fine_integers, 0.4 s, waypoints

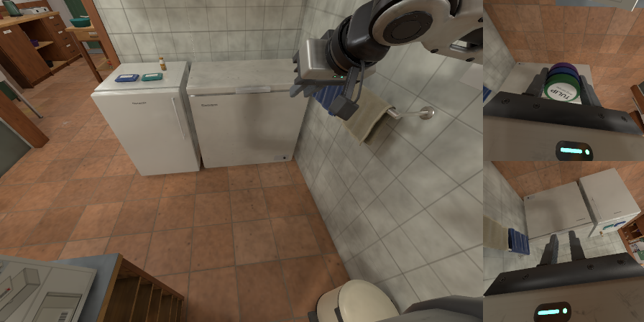R 461 -203 373, 68 7 -73, 0 100 9, 22. L 377 360 391, 33 -9 -94, 26 96 0, 57. Base. Head -10 46. Camera 119 -14 540, 68 -12 -72, -17 -98 0
46086,-20250,37260,396,23959,1072,2169,37654,36018,39064,3708,27700,-602,5661,0,0,0,-1735,8018

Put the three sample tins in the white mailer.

46082,-20252,37272,416,23938,1047,2169,37643,36048,39098,3707,27696,-596,4734,-692,1,-53,-1733,8016
